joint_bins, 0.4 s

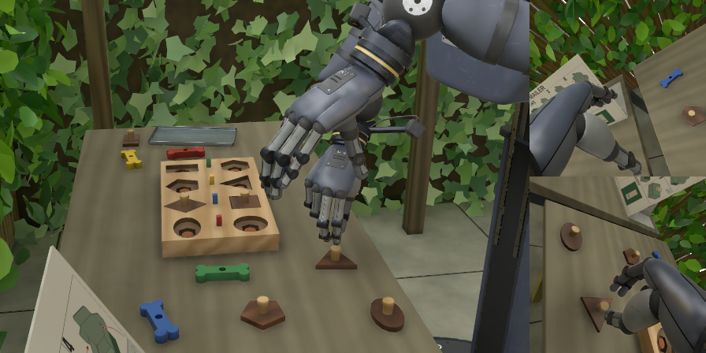R joints 34 9 -65 109 14 -79 33, 426 103 64, 5 1 -100, 77 64 5, 28, tips 15 26 124, 24 68 126, 6 68 125, -10 40 66, -21 39 60. L joints 80 64 -69 104 68 -72 36, 580 310 271, 0 0 -100, -100 9 0, 96, tips 15 12 123, 21 -106 124, 4 -106 125, -13 -107 122, -28 -104 102. Torso joints 720. Base. Camera 933 959 594, -37 -84 -40, -92 40 1

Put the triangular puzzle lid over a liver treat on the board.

121 130 124 117 121 144 128 49 128 132 128 128 124 128 128 124 127 128 128 128 128 128 128 128 128 128 128 128 128 128 255 128 128 128 128 128 128 128 128 128 128 128 128 128 128 128 128 128 128 128
